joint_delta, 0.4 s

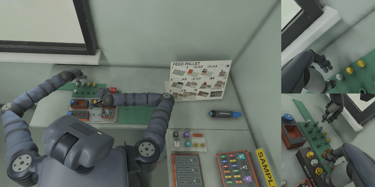R joints 76 31 -92 114 33 -70 69, 523 -13 81, 15 1 -99, 91 40 14, 18, tips 14 28 124, 24 60 125, 6 63 126, -10 43 56, -22 42 51. L joints 79 34 -85 82 50 -58 51, 689 147 94, 7 0 -100, -99 12 -7, 24, tips 15 -28 125, 23 -66 125, 7 -67 125, -10 -40 66, -21 -39 60. Torso joints 680. Camera -82 -153 1062, 54 -10 -84, -11 -99 5

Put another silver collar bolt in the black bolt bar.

R558620548541617528403501t501502500i500503500m500502500r500498507l501498506 L479484497469479529502500t500500500r500500500l501500499
